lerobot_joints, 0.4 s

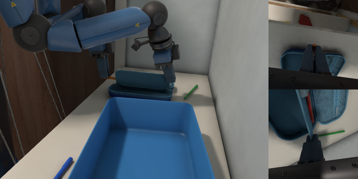R joints -19 14 92 12 -83 30, 567 -4 77, 31 32 -90, 12 92 37, 2. L joints -39 -10 120 -7 -105 28, 334 45 60, 14 3 -99, 14 99 5, 8. Torso joints 654. Base. Camera 506 -757 317, -7 93 -36, 99 9 4
{"right_j1.pos": -18.6, "right_j2.pos": 14.4, "right_j3.pos": 91.5, "right_j4.pos": 11.8, "right_j5.pos": -82.6, "right_j6.pos": 29.7, "right_grip.pos": 2, "left_j1.pos": -38.8, "left_j2.pos": -9.7, "left_j3.pos": 120.3, "left_j4.pos": -6.8, "left_j5.pos": -105.4, "left_j6.pos": 28.5, "left_grip.pos": 9, "t1.pos": 653.9, "forward.pos": 0.0, "left.pos": 0.0, "turn_left.pos": 0.0}

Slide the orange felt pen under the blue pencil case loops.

{"right_j1.pos": -18.6, "right_j2.pos": 14.5, "right_j3.pos": 91.5, "right_j4.pos": 11.9, "right_j5.pos": -82.8, "right_j6.pos": 29.7, "right_grip.pos": 0, "left_j1.pos": -36.6, "left_j2.pos": -6.4, "left_j3.pos": 117.1, "left_j4.pos": -6.8, "left_j5.pos": -105.2, "left_j6.pos": 26.6, "left_grip.pos": 25, "t1.pos": 653.9, "forward.pos": 0.1, "left.pos": -0.1, "turn_left.pos": 0.0}
